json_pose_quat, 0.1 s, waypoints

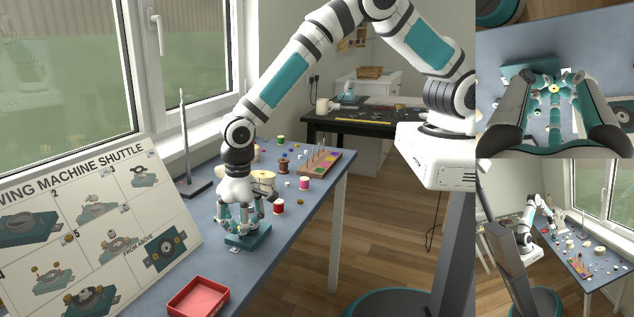R 586 257 50, 1 0 -100, 99 14 1, 12, tips 0 -16 144, 14 -4 143, 8 11 142, -7 11 143, -14 -1 143. Base. Camera 431 965 506, 20 -92 -35, -98 -20 -3
{"arm": {"position": [0.586, 0.257, 0.050], "rotation": [0.002, 0.655, 0.755, 0.003], "gripper": 0.012, "thumb": [0.000, -0.016, 0.144], "index": [0.014, -0.004, 0.143], "middle": [0.008, 0.011, 0.142], "ring": [-0.007, 0.011, 0.143], "little": [-0.014, -0.001, 0.143]}, "base": [0.000, 0.000, 0.000]}

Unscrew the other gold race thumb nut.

{"arm": {"position": [0.584, 0.258, 0.049], "rotation": [0.002, 0.865, 0.502, 0.002], "gripper": 0.000, "thumb": [0.000, -0.012, 0.143], "index": [0.009, -0.002, 0.141], "middle": [0.006, 0.009, 0.141], "ring": [-0.004, 0.004, 0.140], "little": [-0.005, -0.006, 0.140]}, "base": [0.000, 0.000, 0.001]}
